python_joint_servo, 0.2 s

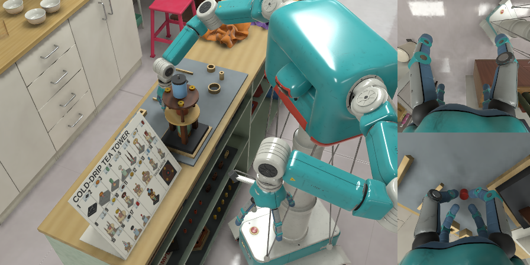R joints 40 60 -67 75 76 -61 -25, 440 -447 849, 0 0 -100, 67 74 0, 30, tips 0 -22 123, 21 0 123, 0 22 124, -22 0 123. L joints 58 82 -37 109 98 -105 131, 405 398 1213, 0 0 -100, 0 -100 0, 126, tips 0 73 123, 73 0 123, 0 -73 123, -73 0 123. Torso joints 602. Base. Camera 710 884 2118, -20 -65 -73, -94 34 -5
right.servo_j([0.698, 1.053, -1.161, 1.315, 1.320, -1.063, -0.430])
right.gripper.move(0.030)
right.move_thumb(0.000, -0.022, 0.123)
right.move_index(0.021, 0.000, 0.123)
right.move_middle(0.000, 0.022, 0.124)
right.move_ring(-0.022, 0.000, 0.123)
left.servo_j([1.004, 1.424, -0.653, 1.895, 1.708, -1.828, 2.294])
left.gripper.move(0.126)
left.move_thumb(0.000, 0.073, 0.123)
left.move_index(0.073, 0.000, 0.123)
left.move_middle(0.000, -0.073, 0.123)
left.move_ring(-0.073, 0.000, 0.123)
torso.move(0.602)
base.move(0.000, 0.000, 0.000)

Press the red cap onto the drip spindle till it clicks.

right.servo_j([0.706, 1.028, -1.198, 1.276, 1.323, -1.039, -0.434])
right.gripper.move(0.031)
right.move_index(0.022, 0.000, 0.124)
right.move_middle(0.000, 0.022, 0.123)
left.servo_j([1.003, 1.423, -0.653, 1.896, 1.707, -1.827, 2.295])
